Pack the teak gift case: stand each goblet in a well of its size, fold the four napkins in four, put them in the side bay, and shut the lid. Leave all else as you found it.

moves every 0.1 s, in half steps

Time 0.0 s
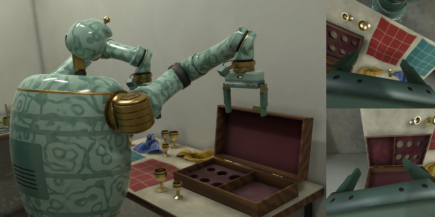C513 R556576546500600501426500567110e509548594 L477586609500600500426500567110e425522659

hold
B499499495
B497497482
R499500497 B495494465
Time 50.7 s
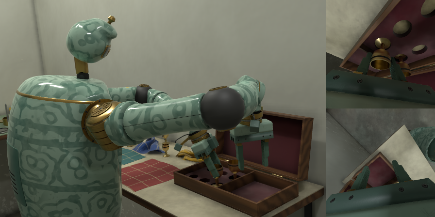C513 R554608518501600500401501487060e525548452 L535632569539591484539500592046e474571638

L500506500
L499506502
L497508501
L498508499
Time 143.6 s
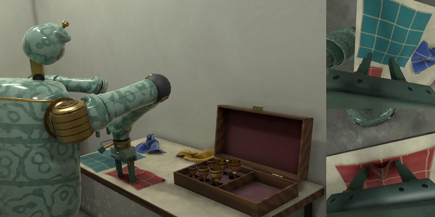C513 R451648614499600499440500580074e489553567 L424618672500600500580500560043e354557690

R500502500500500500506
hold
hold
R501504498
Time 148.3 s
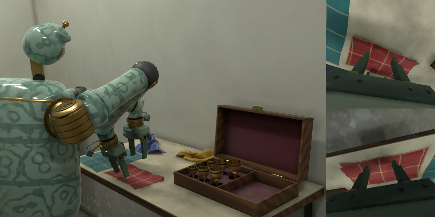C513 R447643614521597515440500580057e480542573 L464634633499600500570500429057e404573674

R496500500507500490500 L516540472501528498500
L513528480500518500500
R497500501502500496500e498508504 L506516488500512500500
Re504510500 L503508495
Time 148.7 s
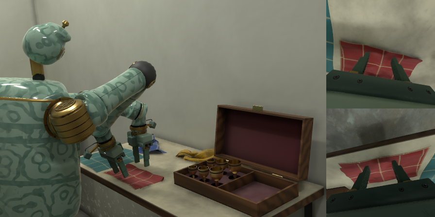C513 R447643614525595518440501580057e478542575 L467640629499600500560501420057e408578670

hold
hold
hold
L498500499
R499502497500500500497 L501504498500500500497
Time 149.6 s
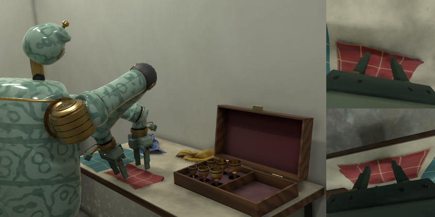C513 R447644614525595518440500580054e479544575 L467643629499600500560500420054e408581669

R501508498e508512497 L503518495
R500508500502500501497e511520497 L502514496
R498506499502500501497e514522494 L502510496
Re512518495 L501506498
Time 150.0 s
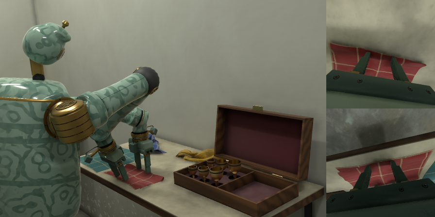C513 R447646614524595519440499580051e481548574 L468646628500600500560500420054e408583669

hold
hold
R500500500 L498498499500500500497
hold
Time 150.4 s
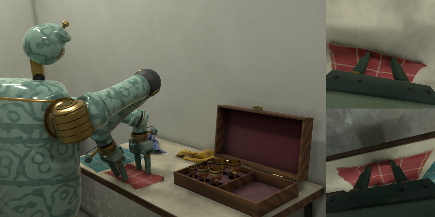C513 R447646614524595519440499580051e482549574 L468647628500600500560499420051e408583669

hold
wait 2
R500500500 L501502498
R502504501 L501506498
R502508501 L500508500
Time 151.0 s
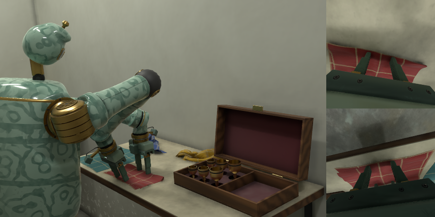C513 R447647614524595519440499580051e482549574 L468648628500600500560500420051e408584668

R502506501 L498508499
R500504500 L498506499
R500506500 L500506500
hold
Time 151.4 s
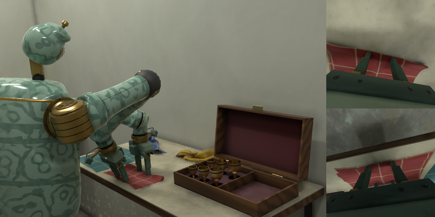C513 R447647614525595519440499580051e482550574 L468648628500600500560500420051e408585668

R500504500500500500500
hold
hold
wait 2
R500504500500500500495 L500506500500500500496
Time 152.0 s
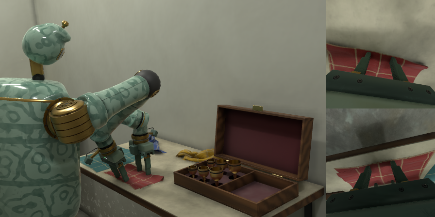C513 R447647614525595519440500580051e481550574 L468648628500600500560500420051e408585668

hold
R500504500500500500494 L498504499500500500494
hold
L499506502
hold
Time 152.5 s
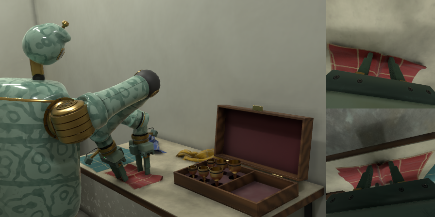C513 R447647614525595519440500580042e481550575 L468648628500600500560500420041e408585668

R500504500499500502494 L499506502500500500495
hold
hold
hold
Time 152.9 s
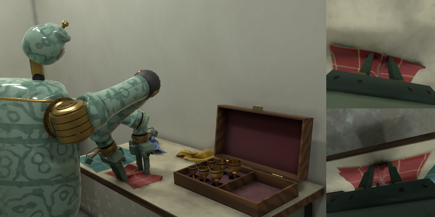C513 R447648614525595519440500580036e481550574 L468648628500600500560500420036e408585668

R500504500500500500496 L500504500500500500495
hold
L500506500
hold
R500506500502500501495 L498506499500500500496
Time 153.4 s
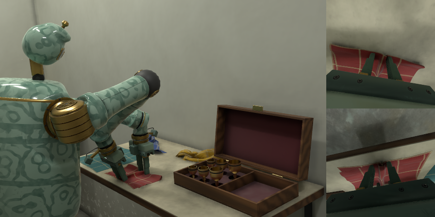C513 R447648614525595519440500580032e481550574 L468648628500600500560500420032e408585668

hold
R501504498
hold
hold
R500504500
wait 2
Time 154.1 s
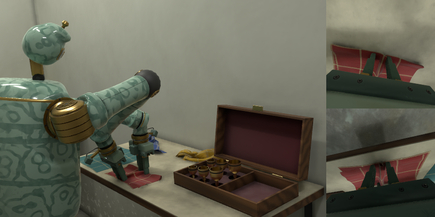C513 R447647614525595519440500580027e481550574 L468648628501600500560500420028e408585668

R500504500500500500495 L499506502500500500495
hold
L500504500
hold
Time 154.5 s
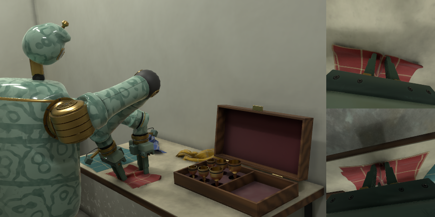C513 R447647614525595519440500580022e481550574 L468648628501600500560500420023e408585668

R500504500499500502495 L498504499500500500495
hold
hold
L499506502
R500504500500500500495 L499506502500500500494
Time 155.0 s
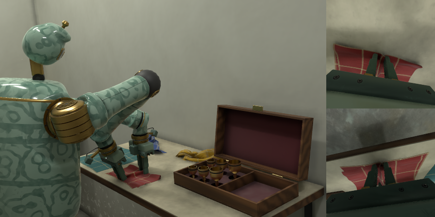C513 R447647614525595519440500580017e481550574 L468648628501600500560499420018e408585668

hold
L498504499
hold
R500504500500500500493 L499504502500500500494
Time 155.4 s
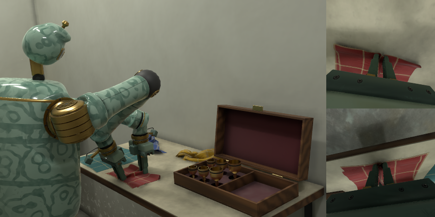C513 R447647614525595519440500580007e481550574 L468648628501600500560499420008e408585668

R500504500500500500493 L499504502500500500494
hold
R501504498
L499506502
hold
L499504502
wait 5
L499506502
hold
hold
L499504502
hold
hold
R499504497
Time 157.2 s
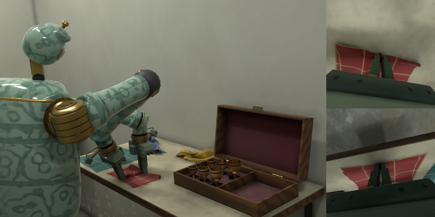C513 R447647614525595519439500580006e481550574 L468648628501600500560499420008e408585668

hold
L499506502
hold
L499504502
hold
hold
hold
hold
hold
hold
hold
hold
hold
L499506502
hold
L499504502
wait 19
R501502498
R501500498 L499502502
R500498500500500500490 L499500502
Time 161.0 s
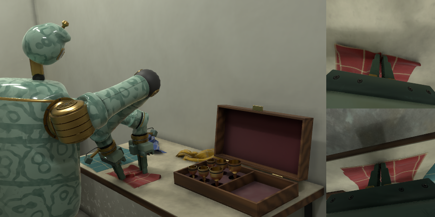C513 R447647614525595519439500580005e481549574 L468648628501600500560499420007e408585668

R500496500 L501498503
R500492500 L502494501500500500495
R500488500 L500488500
R498484499 L498484499
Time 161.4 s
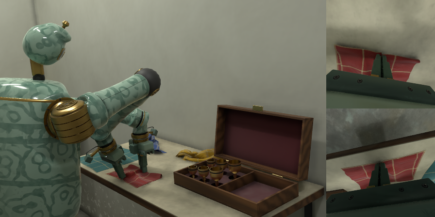C513 R447646614525595519439500580002e481548574 L468647628501600499560499420003e408584668

R497480496 L500480500
R499476497 L500474500
R498472499 L500472500
R498470499 L500470500
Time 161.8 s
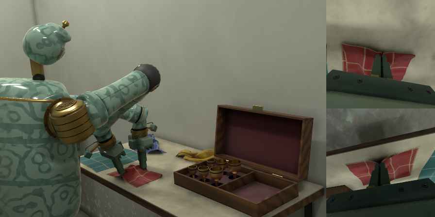C513 R447641614525595519439500580002e482544573 L468642628501600499560499420003e408581669

R498468499 L500468500
R498466499 L500466500
R498468499 L500466500
R498468499 L500466500
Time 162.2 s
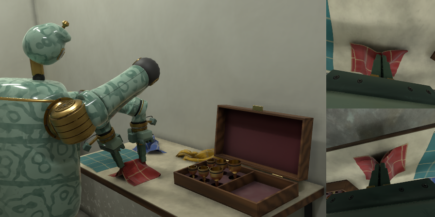C513 R447634614525595519439500580002e482539571 L468635628501600499560499420003e409576670

R500466500 L500468500
R501466498 L500468500
R499466497 L500466500
R498468499 L500466500
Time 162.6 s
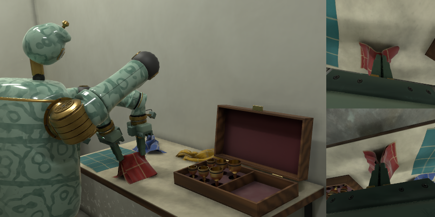C513 R447627614525595519439500580002e482534568 L468628628501600499560499420003e409571671

R498468499 L500466500
R498470499 L500470500
R498470499 L500472500
R498474499 L500474500
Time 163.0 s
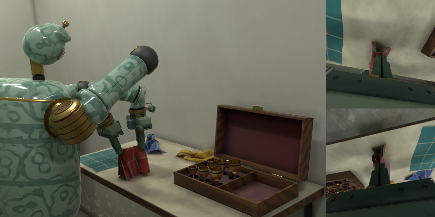C513 R447620614525595519439500579002e481529566 L468622628501600500560499420003e409566671

R498478499500502500500 L498476499
R498482499 L500482500
R500486500 L500488500
R500492500
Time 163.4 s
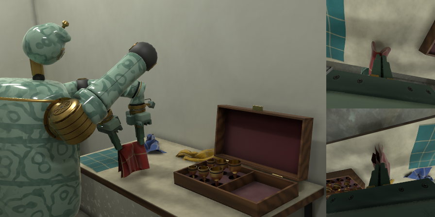C513 R447616614525595519440500580002e481526564 L468618628500600499560499420003e409564671

L500496500
hold
hold
hold
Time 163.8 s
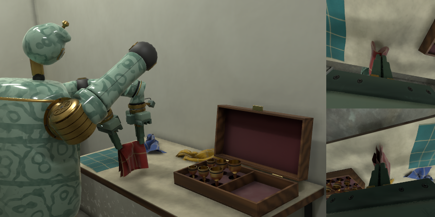C513 R447616614525595519440500580002e481526564 L468617628500600500560499420003e409563671

hold
hold
hold
hold
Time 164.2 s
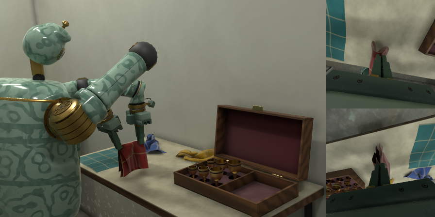C513 R447616614525595519440500580002e481526564 L468617628500600500560499420003e409563671

hold
hold
hold
hold
hold
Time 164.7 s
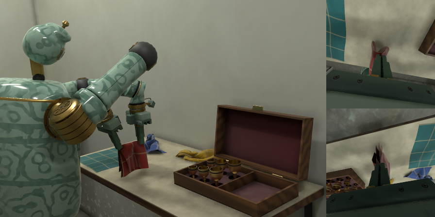C513 R447616614525595519440500580002e481526564 L468617628500600500560499420003e409563671

hold
hold
hold
B500499500
B500495500
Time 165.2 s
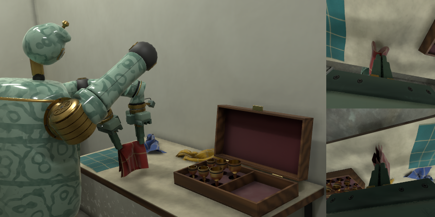C513 R447616614525595519440500580002e481526564 L468617628500600499560499420003e409563671

B499487500
B498477500
B498467499
B497459499
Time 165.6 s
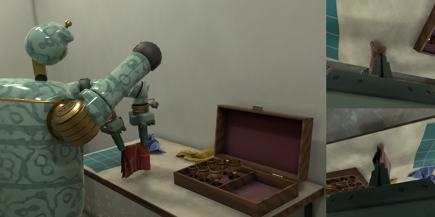C513 R452616607525595519440500580002e486526556 L473617620501600499560499420003e414563663

B497453499
B496448499
B496443499
B496441499
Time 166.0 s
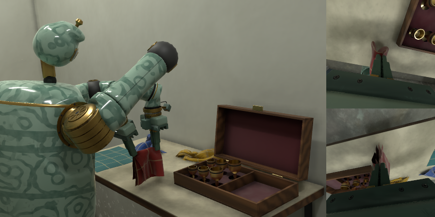C513 R464616588525595519440500580002e498526538 L485617602501600499560499420003e427563645

B496440499
B495438499
B495440499
B496443499
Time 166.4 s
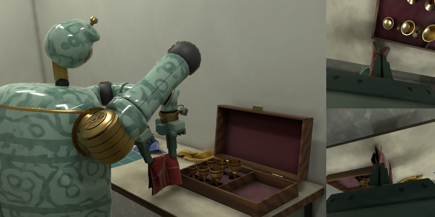C513 R479616566525595519441500580002e512526516 L499617579500600500559499420003e441563623

B497448499
B497454500
L499500502 B497460500
B498468499
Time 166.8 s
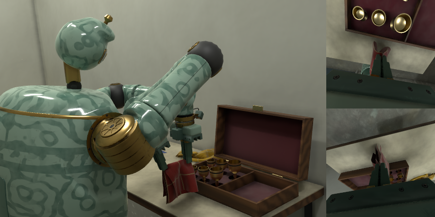C513 R490616549525595519441500580002e523526499 L511617562500600500559500419003e452563606

B498476499
B499486500
hold
hold
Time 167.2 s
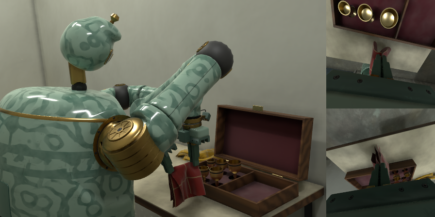C513 R494616543525595519441500580002e527526493 L515617556500600500559500419003e456563600

hold
hold
hold
hold
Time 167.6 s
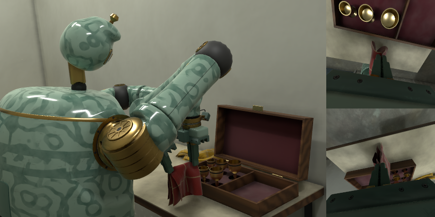C513 R494616543525595519441500581002e527526493 L514617556500600499559499419003e456564600

hold
hold
hold
hold
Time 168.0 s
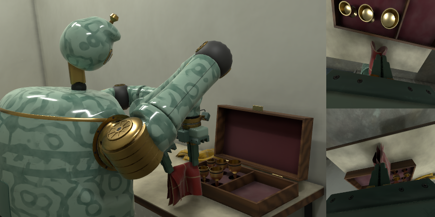C513 R494616543525595519441500581002e527526493 L514617556500600500559499419003e456564600

hold
R503496499500498500500 L500496500500498500500
R506494496500494500500 L504494500500494500500
R513490491501488498500 L509488500501488498500
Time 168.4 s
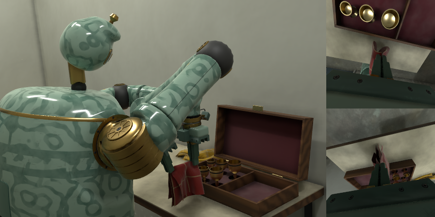C513 R494616543525595519439500579002e527526492 L515617557500600499561499421003e456563600

R522486489501482498500 L511484501501482498500
R527480487499476497500 L513478502502476496500
R530478486499474497500 L517476502502472496500
R532478485500472496500 L517476502501472498500
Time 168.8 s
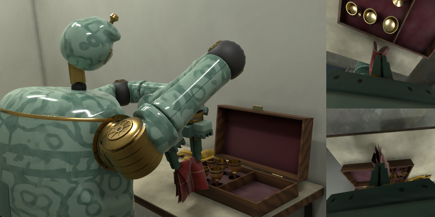C513 R500612541523594524427500569002e534526484 L518613557502600501573499432003e458559599

R534478486502472496500 L517476502501472498500
R534480486501472498500 L517478502500472496500
R536482487499474497500 L517478502500474496500
R537484490500474496500 L517480502502474496500
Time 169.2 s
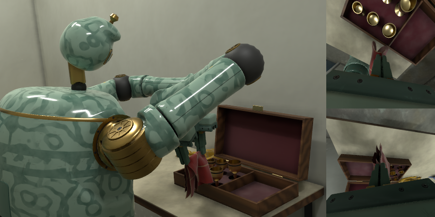C513 R508608538519594529415501552002e542529472 L521608558504600501585497448003e459554597

R537486490500472496500 L517484502502472496500
R537488490500472496500 L519486503500472496500
R539490491499474493500 L519488503501474494500
R539494493499474493500 L519490503502474492500
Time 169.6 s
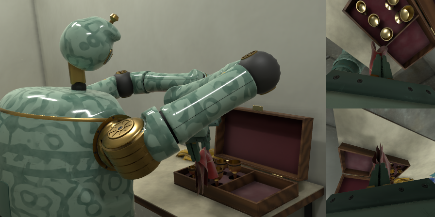C513 R516606536516593533406504534002e547533462 L526605558506600503594495466003e460551595

R541494494499474493500 L520492501502472492500
R543496495499474493500 L521494502499472493500
R543498495500474491500 L521496502500474491500
R542498497500474491500 L521498502500474491500
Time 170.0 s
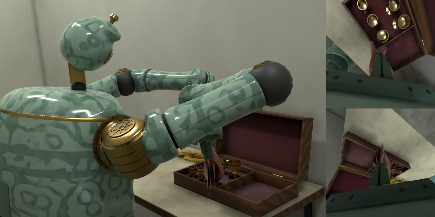C513 R525605535514592536402509515002e550538453 L530604559511599505598490485003e462549593

R542498497499472493500 L521498502502474492500
R544500498499472493500 L521498502502474492500
R544500498499474493500 L521498499499474493500
R544498498500474491500 L521498499499472493500
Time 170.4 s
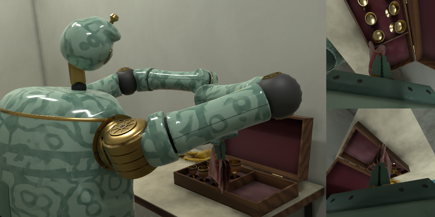C513 R534605535511591539401514495002e553543447 L535604559515599508599484504003e464548591

R543498499500474491500 L521498499500472491500
R543500499500474491500 L521498499502474492500
R542500501497474492500 L521500499502474492500
R543498504497472492500 L521500502500474491500
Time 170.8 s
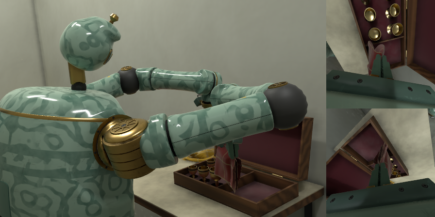C513 R544605535509591541405520476002e553547442 L540604559519598512595479524003e466547587

R544500507500472491500 L521502502500474491500
R543502508500474491500 L521502504500474491500
R545502509500476491500 L523502503502476492500
R547502513502480487500 L529504508502480487500
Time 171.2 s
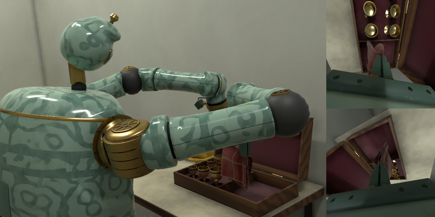C513 R554605537506590543413525458002e554551442 L545605560522596516587473541003e468547584

R550504517504482484500 L536508514503482486500
R550506521504484484500 L538510517504484484500
R548506525504486484500 L539510520506486485500
R550506525504486484500 L538510522506486485500
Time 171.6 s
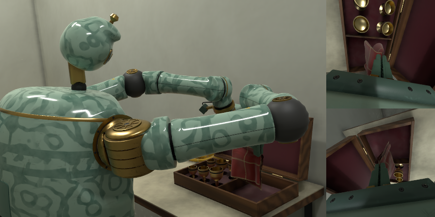C513 R564607542510588546422535449002e555555444 L553607563530593521578464551003e471550581

R547506526504486484500 L536510521504486484500
R542506524504486484500 L533510519504486484500
R536504521503488486500 L528510516505488487500
R526504515503492490500 L519506512503492490500
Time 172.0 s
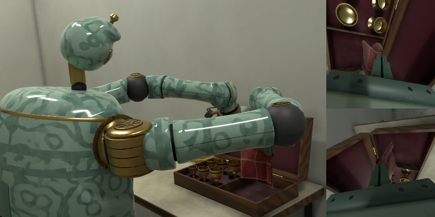C513 R574609547514586549431544442002e555558448 L560609567537589527568454557003e473553578

R515500510501496494500 L512504508503494495500
R507498504
hold
L498498499
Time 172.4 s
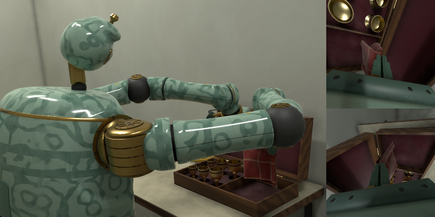C513 R576609548515585550434546441002e555559450 L562610568538588529566452558003e473554577

hold
hold
hold
hold
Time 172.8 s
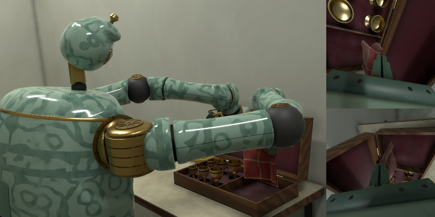C513 R576609548515585550433546441002e555559450 L562610568538588529566452558003e474554577

hold
hold
hold
hold
